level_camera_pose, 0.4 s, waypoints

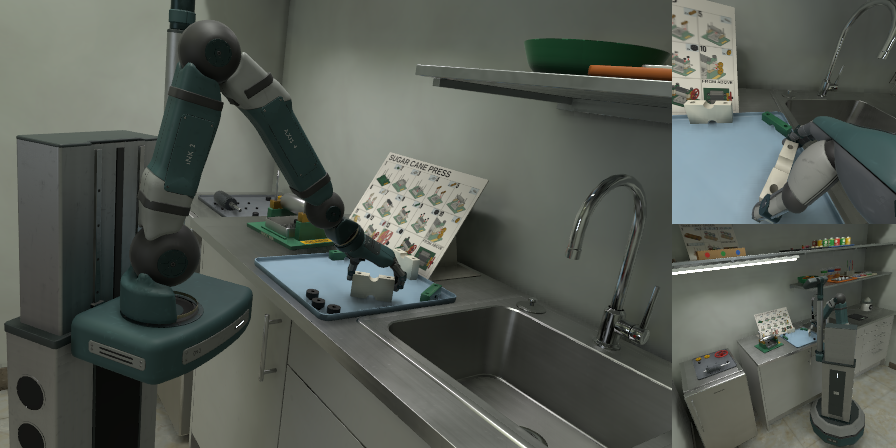R 133 410 1152, 5 86 51, 99 0 -10, 86, tips 15 -3 124, 22 98 125, 4 99 125. Base. Camera 1371, 3 25 97, 99 -12 0
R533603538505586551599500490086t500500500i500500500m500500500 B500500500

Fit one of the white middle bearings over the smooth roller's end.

R533599538506586551599500490071t502541498i499471501m500486500
